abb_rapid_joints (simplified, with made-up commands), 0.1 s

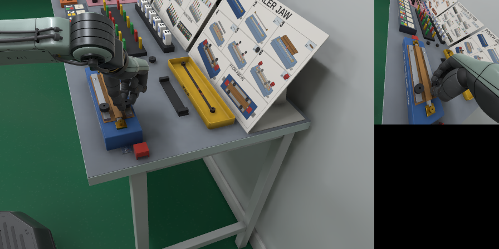R joints 26 12 82 34 -80 -68, 579 -113 874, -1 0 -100, 77 64 0, 14, tips 19 41 148, 31 72 149, 8 75 149, -13 51 67. Torso joints 789. Base. Camera 375 -690 1361, 42 60 -68, 86 -51 7
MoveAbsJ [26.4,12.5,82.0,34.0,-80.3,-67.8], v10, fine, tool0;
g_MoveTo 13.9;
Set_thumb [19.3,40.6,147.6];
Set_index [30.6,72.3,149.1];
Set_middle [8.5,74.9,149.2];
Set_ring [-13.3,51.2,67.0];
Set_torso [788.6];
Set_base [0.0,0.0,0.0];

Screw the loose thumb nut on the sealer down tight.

MoveAbsJ [24.5,7.0,89.3,27.8,-71.1,-50.2], v300, fine, tool0;
g_MoveTo 0.0;
Set_thumb [22.3,69.6,135.6];
Set_index [28.0,57.8,143.5];
Set_middle [7.5,59.9,142.2];
Set_ring [-13.3,51.2,66.9];
